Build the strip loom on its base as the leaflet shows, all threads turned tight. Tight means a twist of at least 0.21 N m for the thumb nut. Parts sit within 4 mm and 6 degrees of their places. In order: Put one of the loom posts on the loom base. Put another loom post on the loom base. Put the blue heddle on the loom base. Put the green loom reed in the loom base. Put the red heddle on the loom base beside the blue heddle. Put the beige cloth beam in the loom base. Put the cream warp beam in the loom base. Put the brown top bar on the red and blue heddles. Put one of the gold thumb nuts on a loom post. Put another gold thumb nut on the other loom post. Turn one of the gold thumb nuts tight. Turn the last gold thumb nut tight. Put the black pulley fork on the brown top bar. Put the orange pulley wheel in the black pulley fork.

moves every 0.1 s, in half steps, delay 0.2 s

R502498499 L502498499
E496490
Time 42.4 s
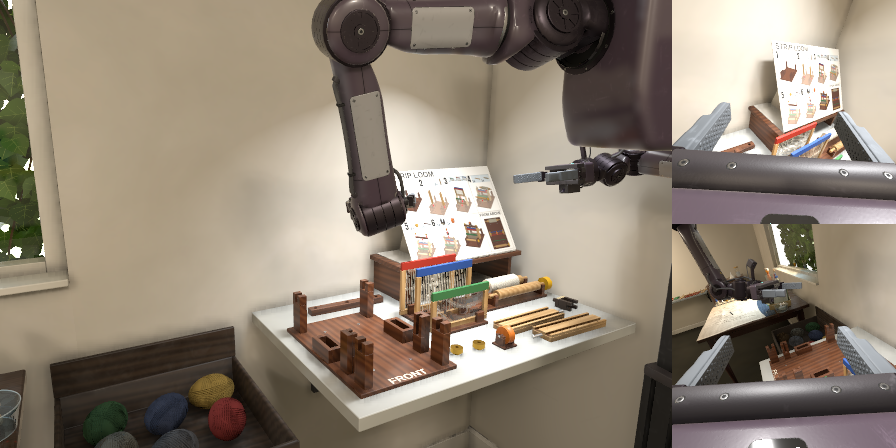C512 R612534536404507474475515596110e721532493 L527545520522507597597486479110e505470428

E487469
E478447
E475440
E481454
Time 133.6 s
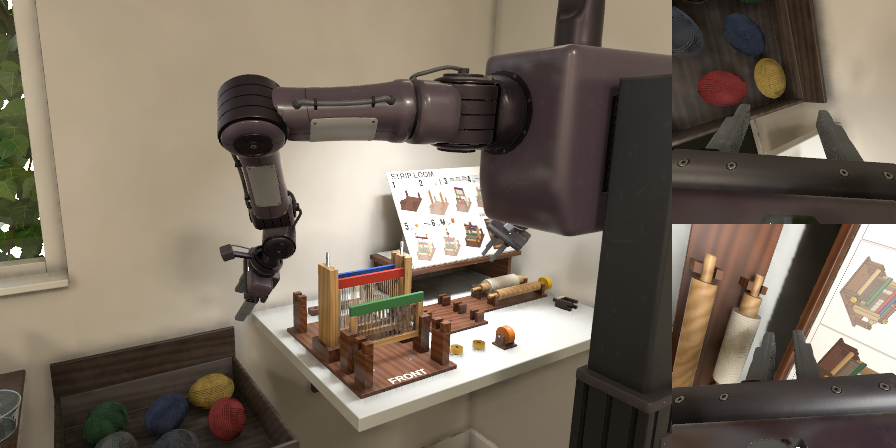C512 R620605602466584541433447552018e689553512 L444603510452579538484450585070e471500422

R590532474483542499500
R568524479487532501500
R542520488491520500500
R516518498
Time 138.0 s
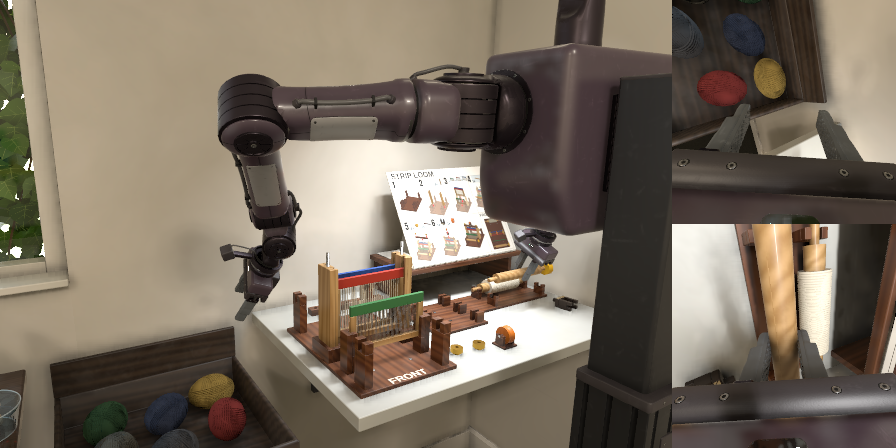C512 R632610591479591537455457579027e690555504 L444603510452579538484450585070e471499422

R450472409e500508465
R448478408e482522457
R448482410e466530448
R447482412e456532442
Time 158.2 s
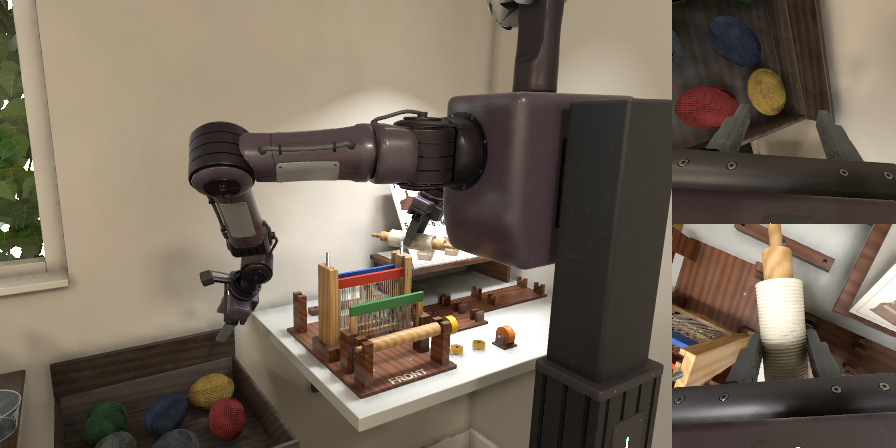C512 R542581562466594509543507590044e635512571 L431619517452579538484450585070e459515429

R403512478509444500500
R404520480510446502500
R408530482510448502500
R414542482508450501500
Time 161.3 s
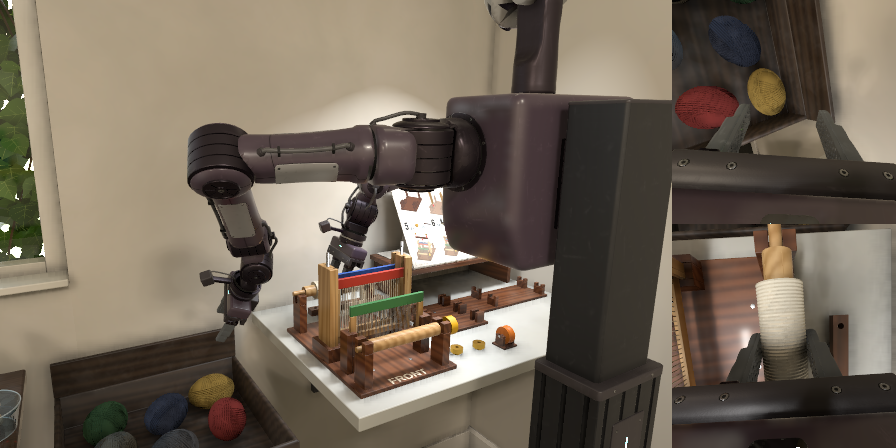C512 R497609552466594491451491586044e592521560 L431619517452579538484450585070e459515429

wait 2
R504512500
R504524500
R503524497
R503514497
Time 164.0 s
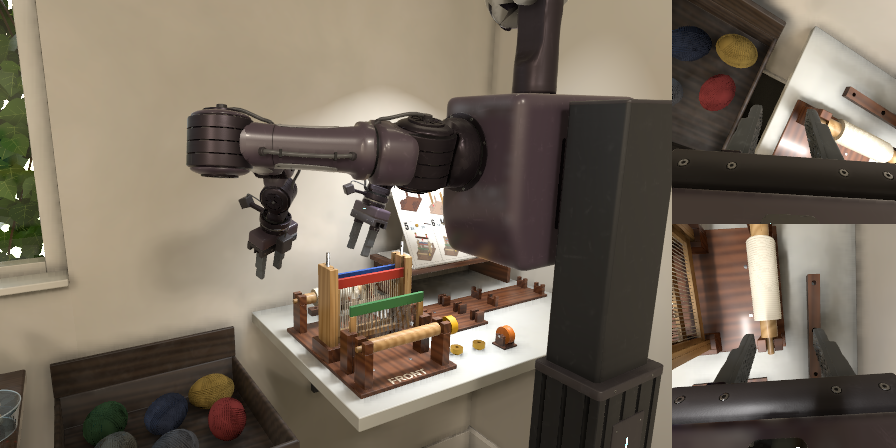C512 R518582571468594491451492587060e612506568 L466587531489592538578484561045e458508432

R564430534 L571502572495576502500e503480589
R566430529 L567508577499576502500e509490591
R568428523499500502500 L562514579504576502500e516494594
R569428521e560460491 L558520582506576501500
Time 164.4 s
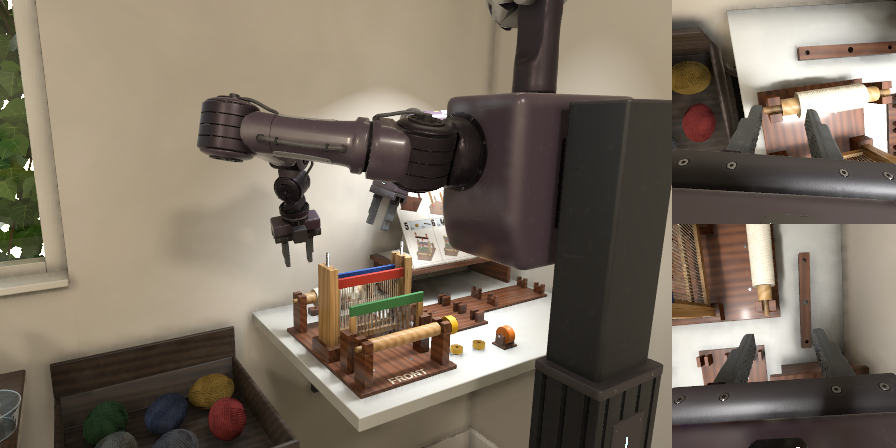C512 R530568578468594491451492587060e625498570 L479588546507593535598487515045e459504451

R563436514499500502500e554454486 L556526583511576500500
R551448509e542466488 L553532584516574498500
R535468504e526480491 L547542582516570498500
R515486500500500500500e509490495 L545550578518566499500
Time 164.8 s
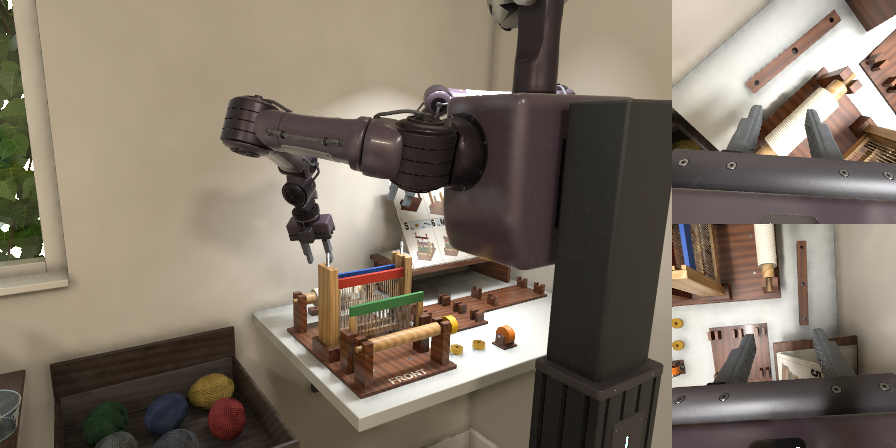C512 R544554582466594491451491587060e639490567 L493595568530590531586488451045e465504472

L540562569520560498500
L534574558521554496500
L528574541519544497500
L517562521513530499500
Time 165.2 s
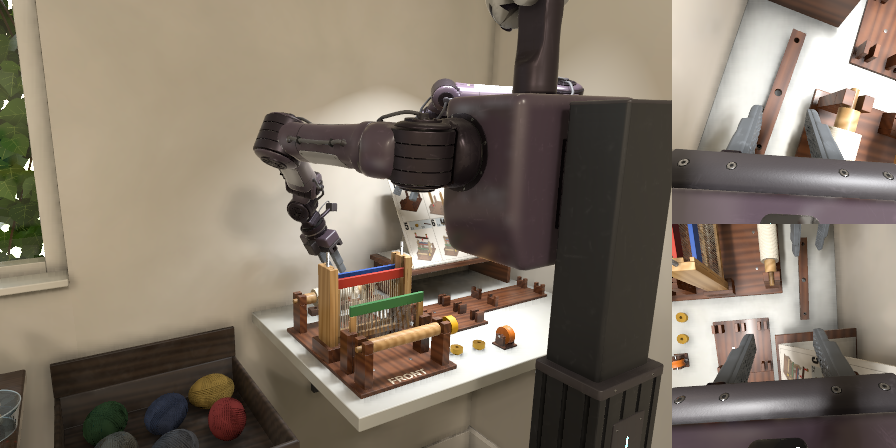C512 R545553582466594490451491587060e641489566 L501608582544586527559495420045e477514491

R502498496 L510544507509516500500
L506528501504506500500
L503514497
hold
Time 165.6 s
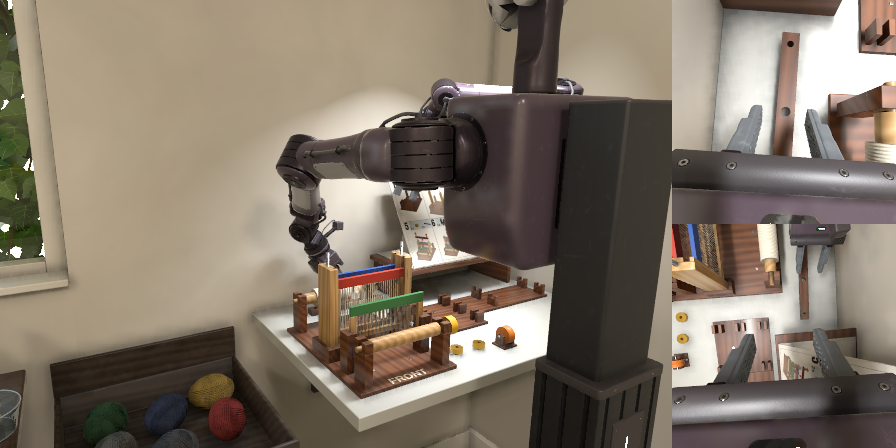C512 R545553582466594491451491587060e641489566 L504619585549584525546500411045e484522497

L499500497
L499500497
hold
hold
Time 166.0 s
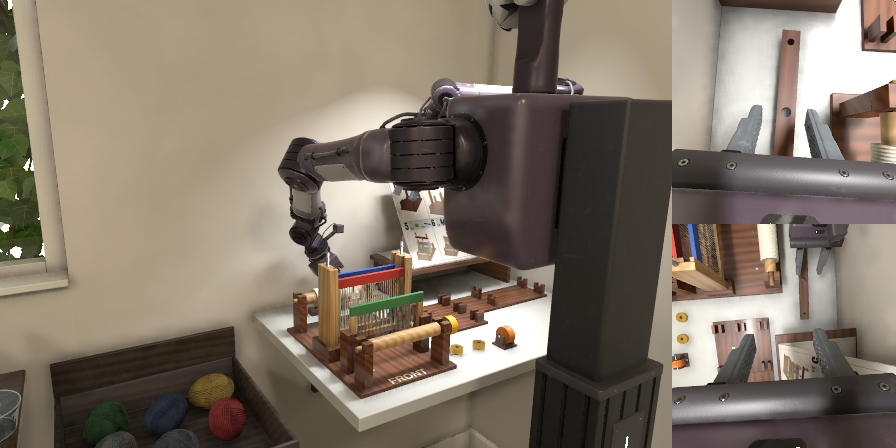C512 R545553582466594490451491587060e641489566 L504620585548584525546500411045e485523498

hold
R498500495 L498498495
hold
hold
hold
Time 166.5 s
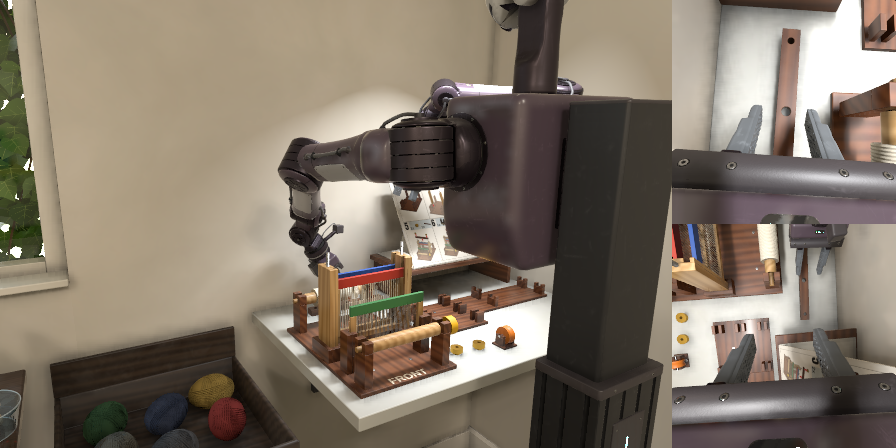C512 R545553582466594490451491587060e640489566 L504620585548584525546500411045e484523497

R501498498
L502500496
L502518496
L504536500
L508544501
L510542502
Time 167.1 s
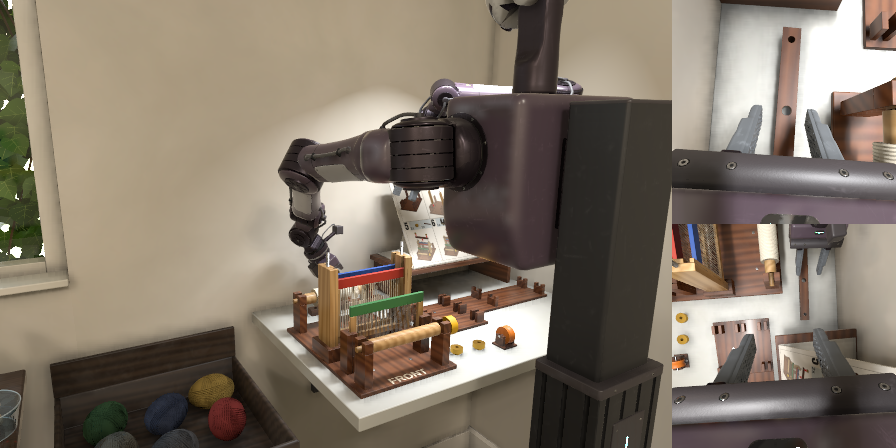C512 R545553582466594491451491587060e640489566 L504623585549584525546500411045e486526498

L510532502
L509520500
L505510498
hold
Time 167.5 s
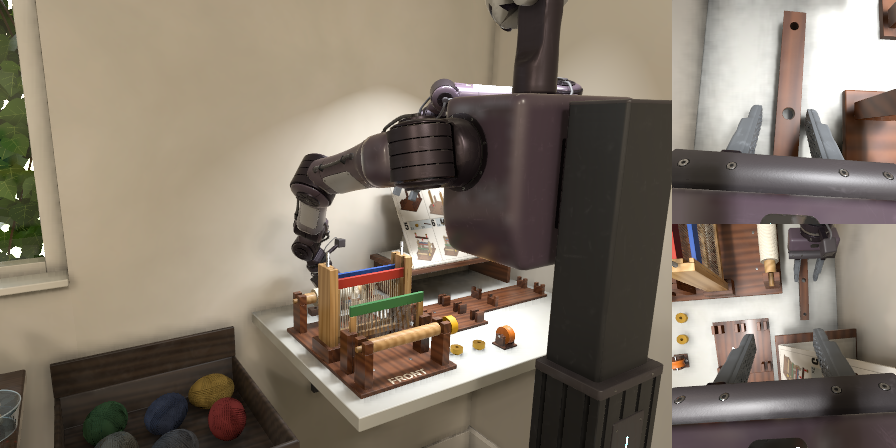C512 R545553582466594490451491587060e640489566 L506631586549584525546500411045e492533501

hold
hold
L500496496499500502460
L500496496499500502460
L502498496500500500460
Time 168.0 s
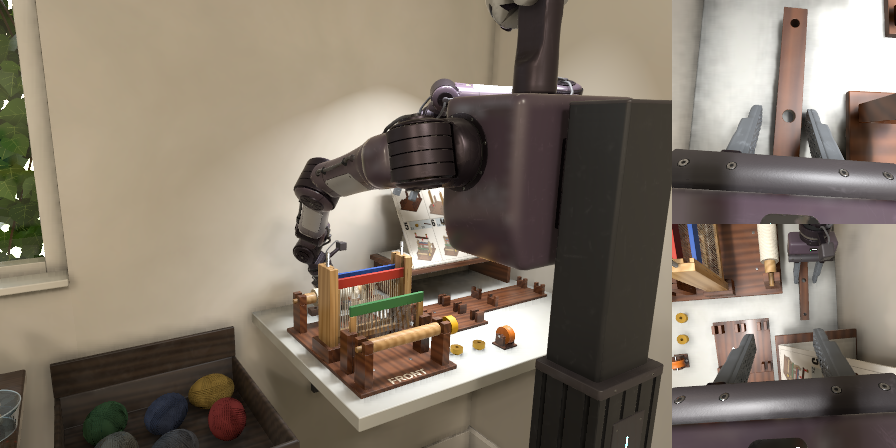C512 R545553582466594491451491587060e640489566 L506633586548584525546500411045e492533501

hold
L502498496500500500469
hold
L500486496
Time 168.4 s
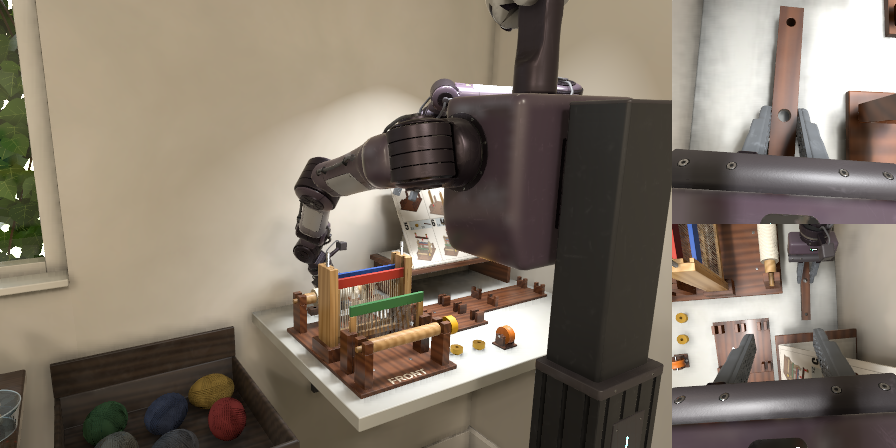C512 R545553582466594490451491587060e640489566 L506632586548584525546500411026e492533501

L500462496
L501436494
L501414487500498500500
L502400479
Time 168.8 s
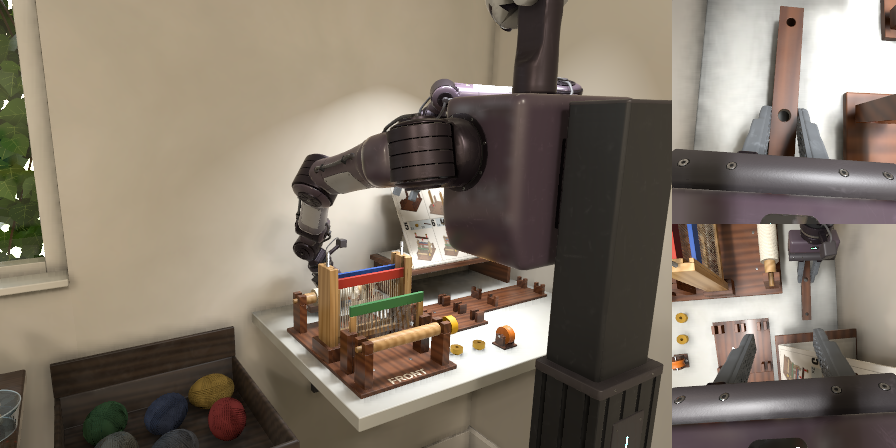C512 R545553582466594490451491587060e640489566 L506627586548584525546500411025e488527499

L506396472
L508400462
L511404450
L513410440
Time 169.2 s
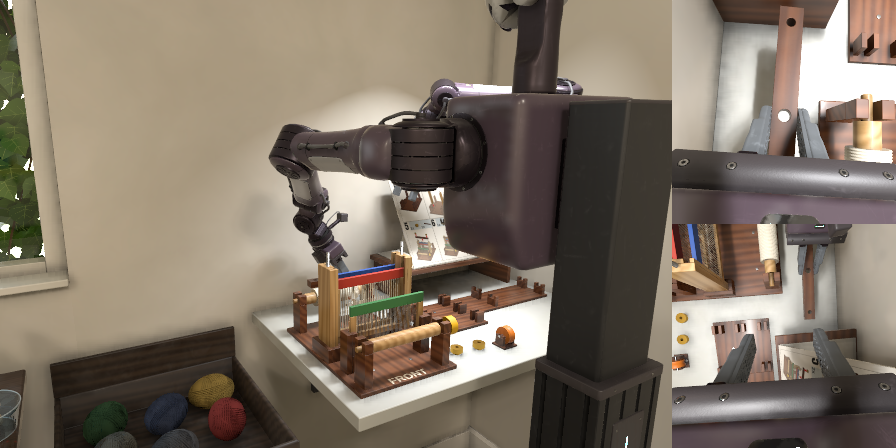C512 R545553582466594490451491587060e640489566 L507606582547584526547501412025e477510491

L513416434499498497500
L516420428
L517426420500500500500
L517432416
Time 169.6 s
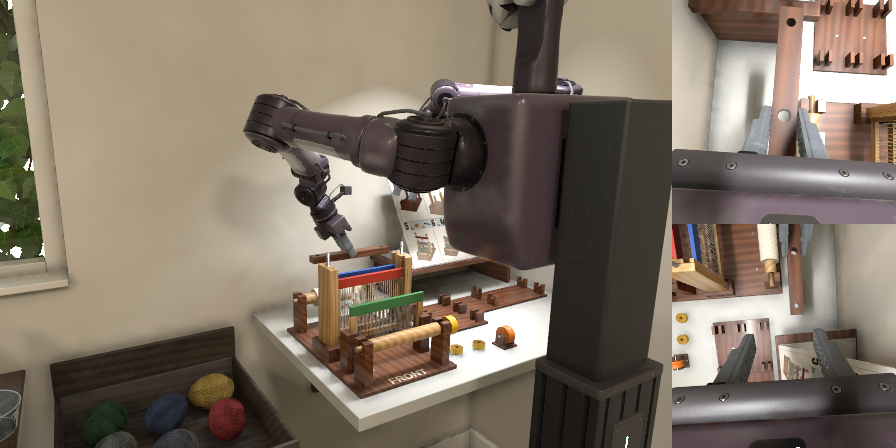C512 R545553582466594490451491587060e640489566 L510584567548584526548500412025e468499475

L518438412498498499500
L518444408
L516448407
L515454404
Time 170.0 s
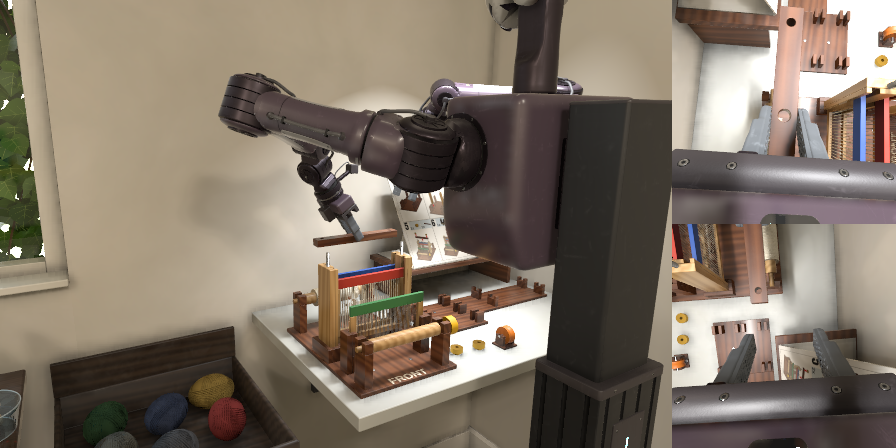C512 R545553582466594490451491587060e640489566 L513572550547584527549501413025e462494456

L514460402498500499500
L509476408
L504502421
L502520446
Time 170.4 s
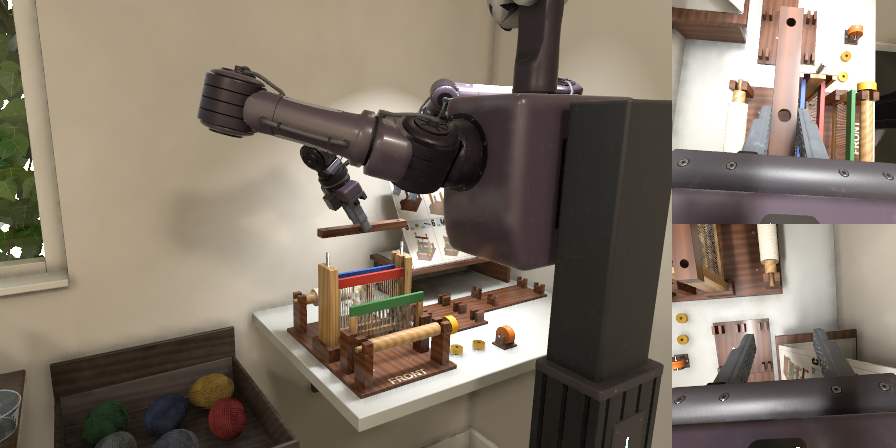C512 R545553581466594490451491587060e640489566 L516562529547584527549501413025e460496435

L500522474
L501518494
L500516500500498500500
L503510499
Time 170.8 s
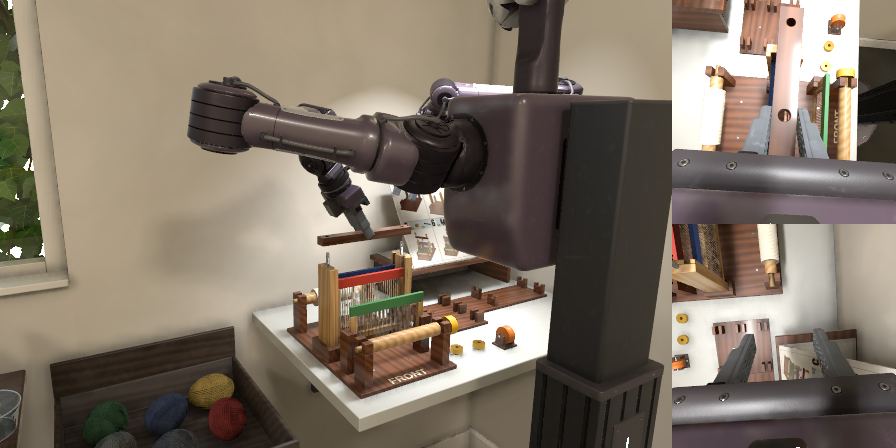C512 R545553581466594491451491587060e640489566 L516566519547584527549500413025e460500429

hold
hold
L501498498
hold
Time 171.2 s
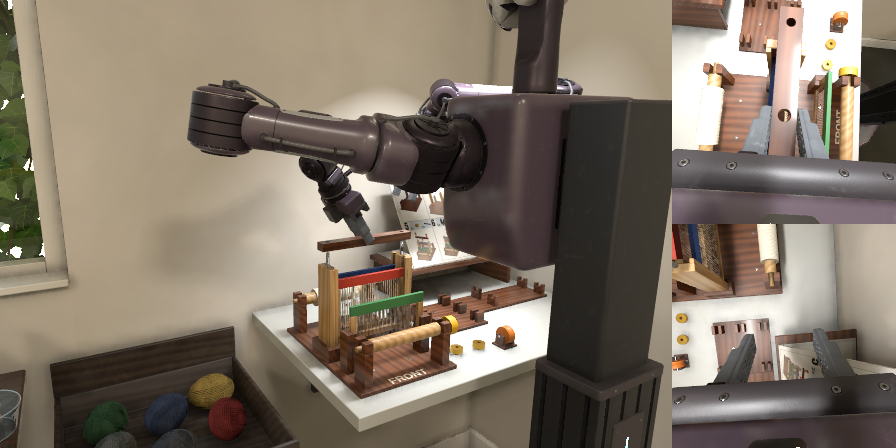C512 R545553581466594491451491587060e640489566 L516568520547584527550500413025e460501429

hold
hold
L504498502
hold
hold
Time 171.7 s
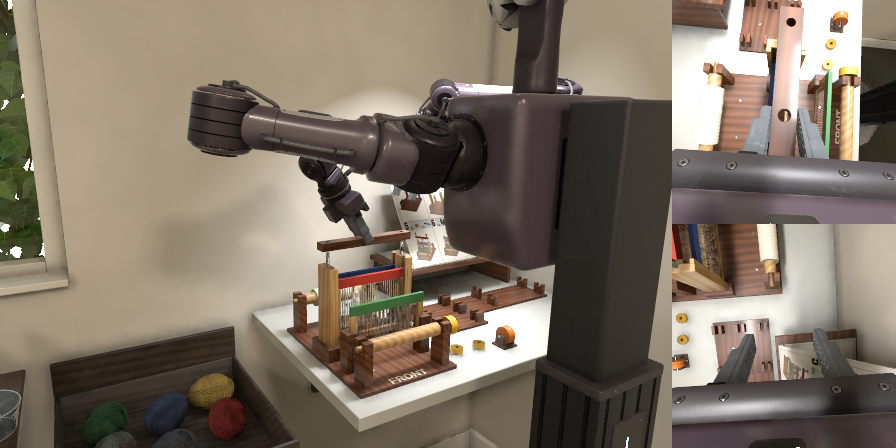C512 R545553581466594491451491587060e640489566 L516568520547584527550500413025e460501429

hold
L503504499
L504508502500502500500
L504508502
L503506499
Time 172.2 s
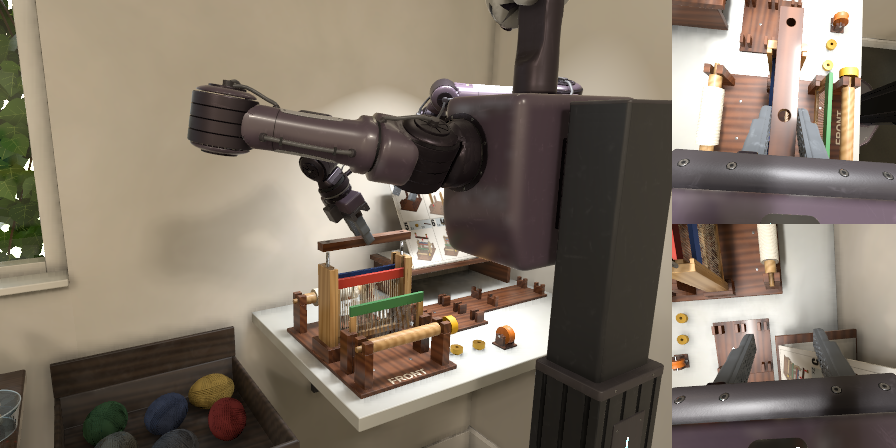C512 R545553581466594491451491587060e640489566 L517569520547584527549500413025e460501430

L503506499
L503504497
hold
L503500499
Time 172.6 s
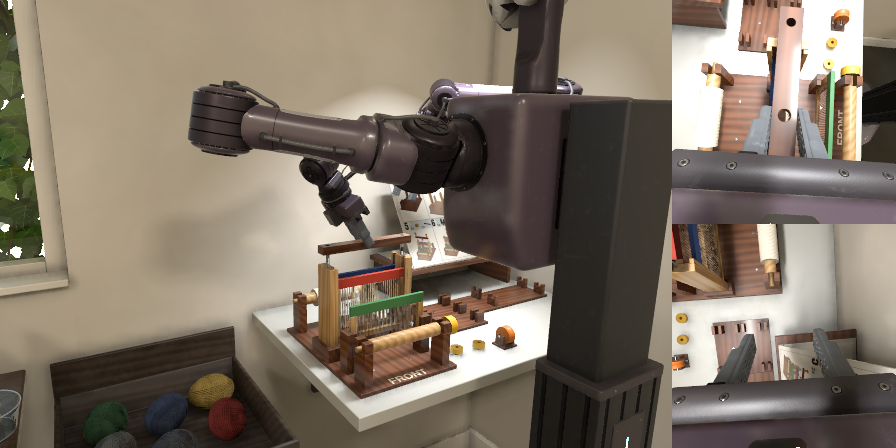C512 R545553582466594491451491587060e640489566 L517570521547584527549500413025e460501431

hold
hold
L501518498e502496512
L501536498
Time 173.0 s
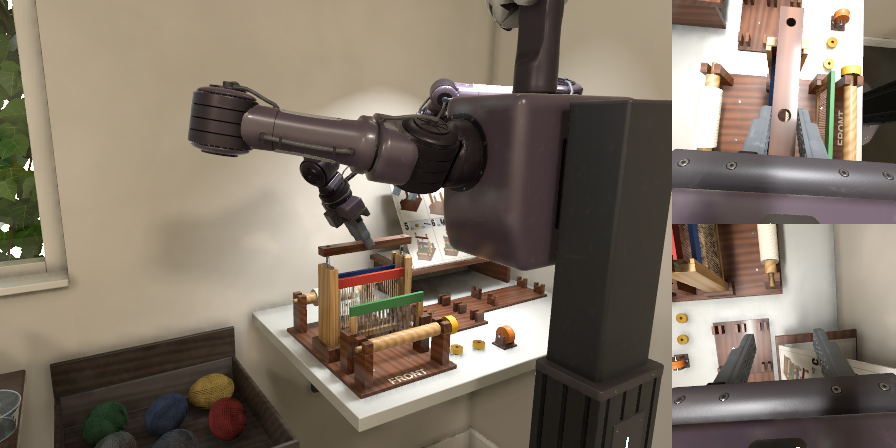C512 R545553582466594491451491587060e640489566 L517571521547584527549500413025e459501431

L501532498
L502520496
L503508499
L503500499
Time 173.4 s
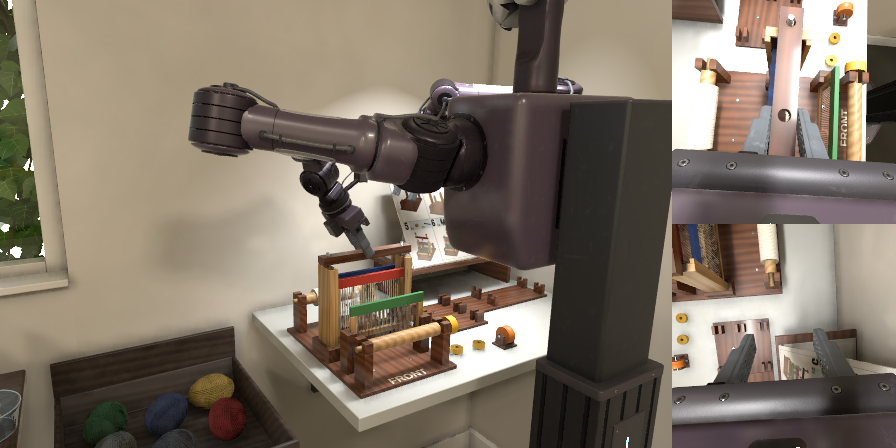C512 R545553582466594491451491587060e640489566 L517577520547584527549500413025e459502432

hold
hold
L503500499499500502525
hold
hold
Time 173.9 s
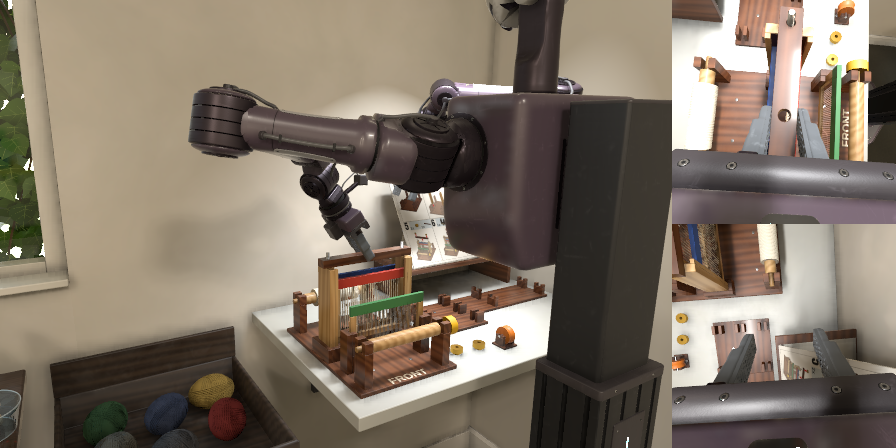C512 R545553581466594491451491587060e640489566 L517577521547584527549500413025e459502432

hold
hold
hold
L497486497
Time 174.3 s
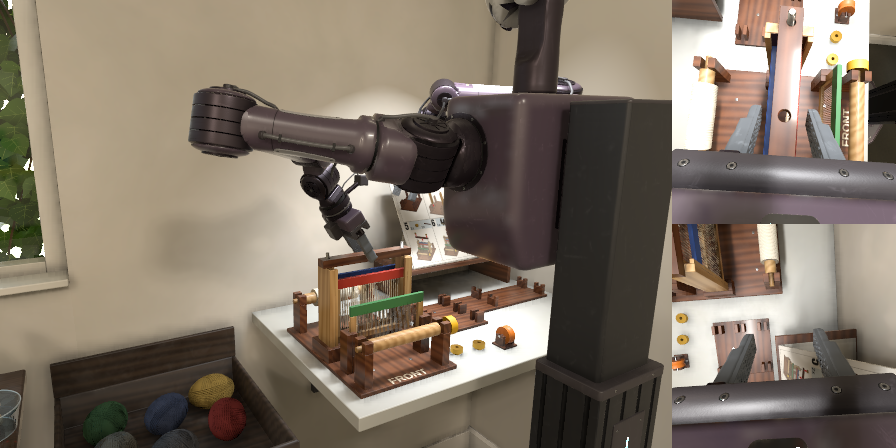C512 R545553582466594491451491587060e640489566 L517578521547584526549500413050e459502433

L492462492
L502446490494490499500
L527444488482470497500
L555458489470452494500
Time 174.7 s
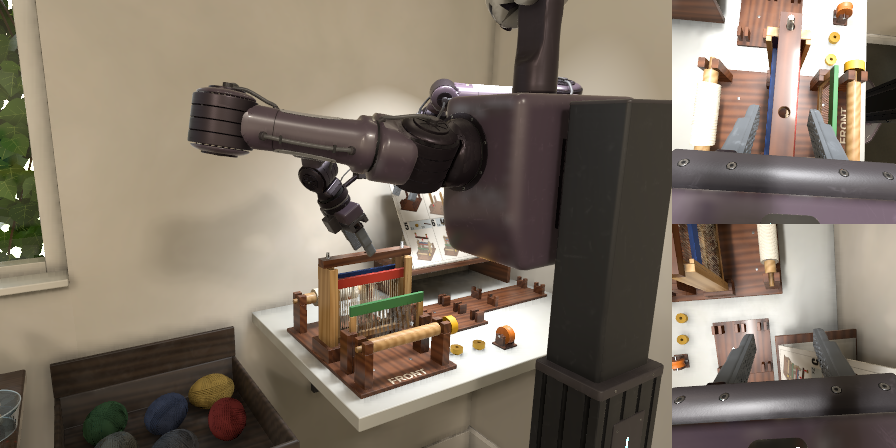C512 R545553581466594491451491587060e640489566 L516571519546585526552498415050e460501430

L578482490462438492500e504460561
L586500494459430493500e508456582
L581512494461428494500e513462591
L575520493463426495500e520470596
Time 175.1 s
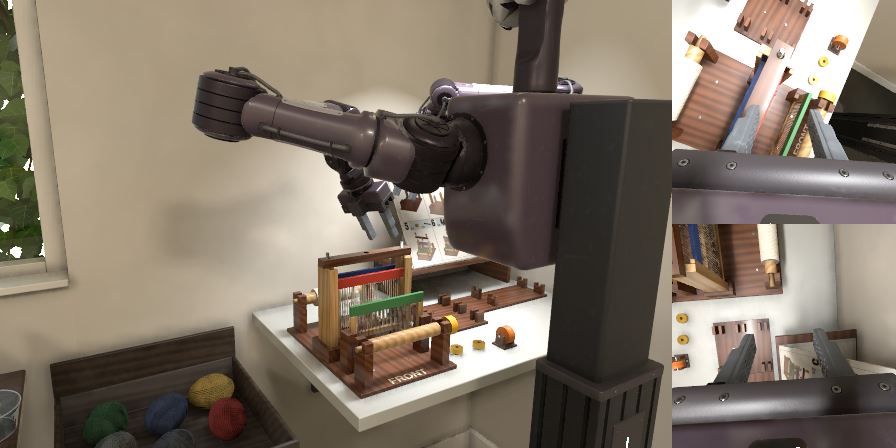C512 R545553581466594491451491587060e640489566 L531566518539589522582476449050e461493441

L570522493465424496500e526474601
L566528494467424496500
L559532495470424498500
L557538494471422501500
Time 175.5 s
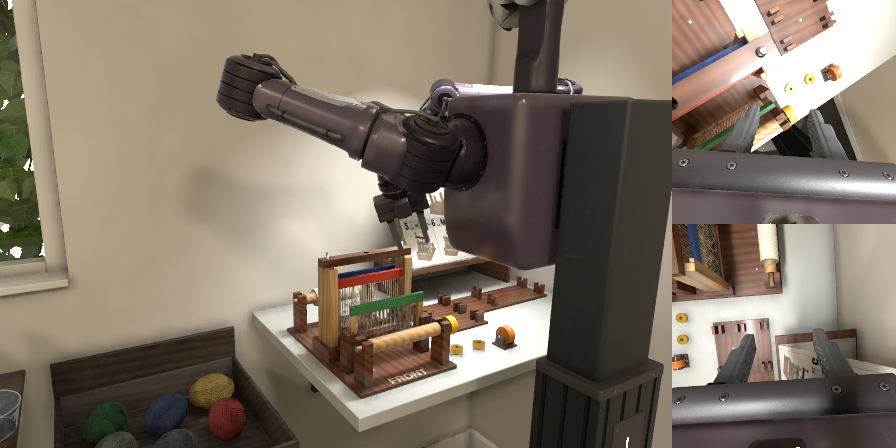C512 R545553582466594491451491587060e640489566 L548572517529594517593468516050e466487463

L554542495471420501500e555504600
L550546495476420500500e557512590
L544550493477420503500e557524584
L540556493479420504500e558534577
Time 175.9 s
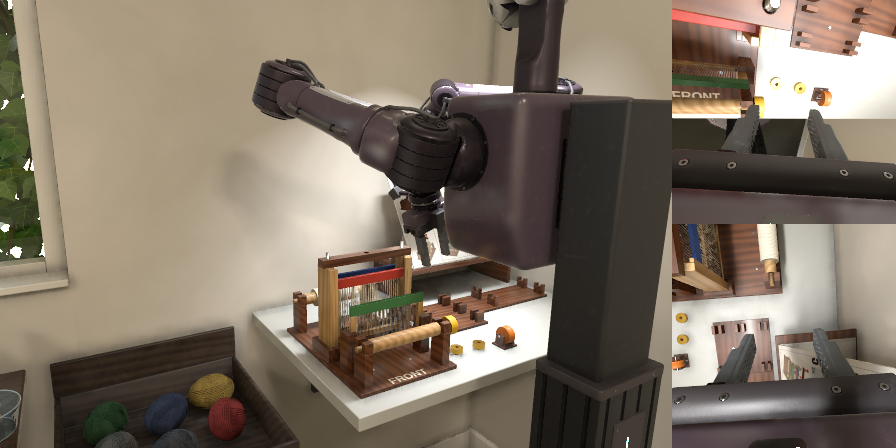C512 R545553582466594490451491587060e640489566 L559581516521597512571476566050e478488486

L535560495481420505500e558544569
L530566496482420505500e557550560
L527574494484420506500
L519580495488420508500
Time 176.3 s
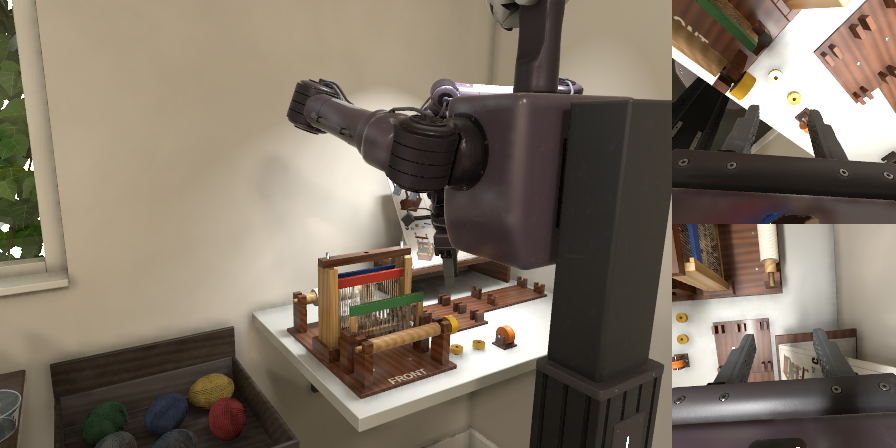C512 R545553582466594490451491587060e640489566 L567597515510599506512493599050e492497502

L515588496490420509500
L509584495492432509500
L504566495495452507500
L501544498498472504500e515528506
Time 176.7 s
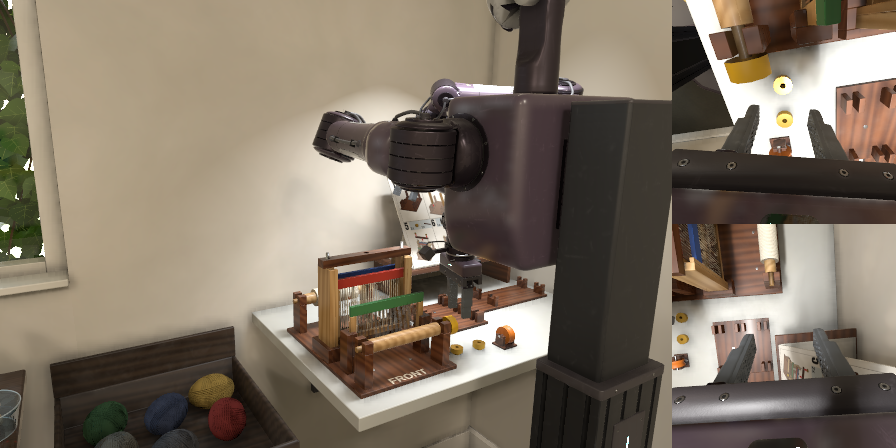C512 R545553582466594490451491587060e640489566 L570614515502600501462500593050e503513510

L499528497
L499516497500498500500
hold
hold
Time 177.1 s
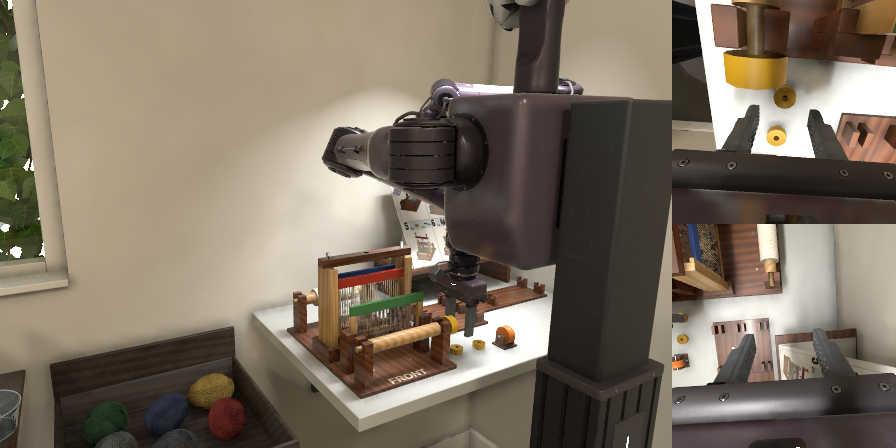C512 R545553582466594491451491587060e640489566 L571622515500600500451500587050e506518511

hold
hold
hold
L497498497
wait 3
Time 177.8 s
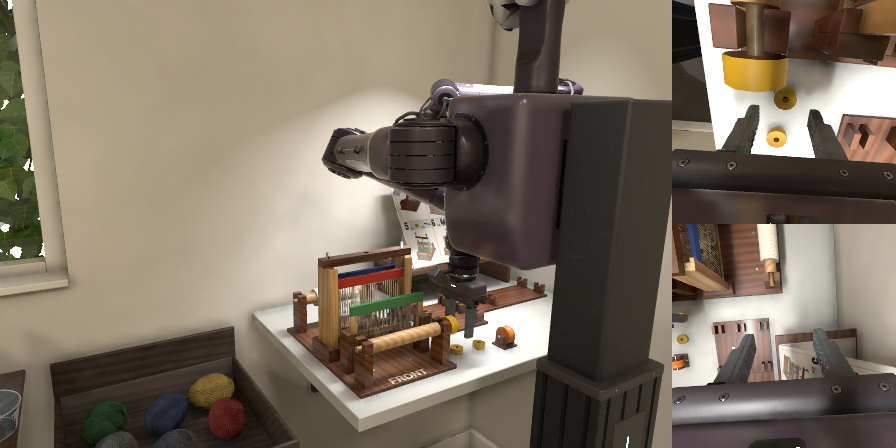C512 R545553582466594490451491587060e640489566 L570621515500600500451500587050e506518511

L497518497
L494538498
L496544498502498501500
L499542497
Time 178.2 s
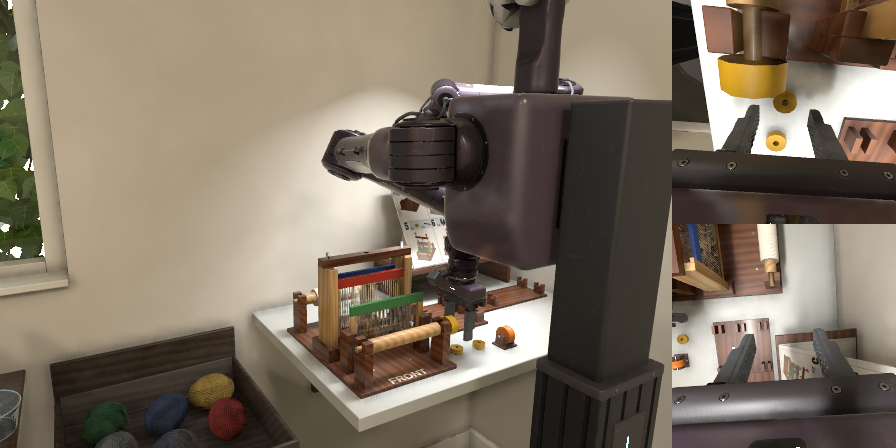C512 R545553582466594490451491587060e640489566 L570626515500600500451500587050e506521511

L499534497
L499522497
L499510497
hold
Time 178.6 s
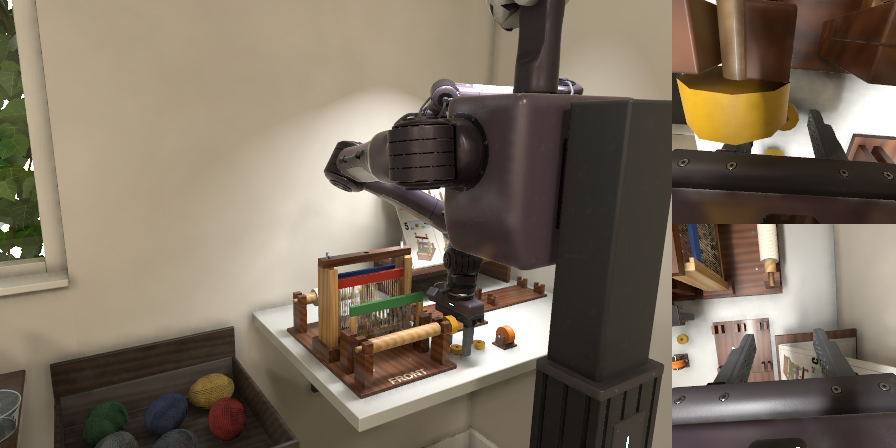C512 R545553582466594490451491587060e640489566 L570634515500600501450499587050e507525510

L501500498
hold
L499498497500500500460
L499498497500500500460
L498498499501500498460
hold
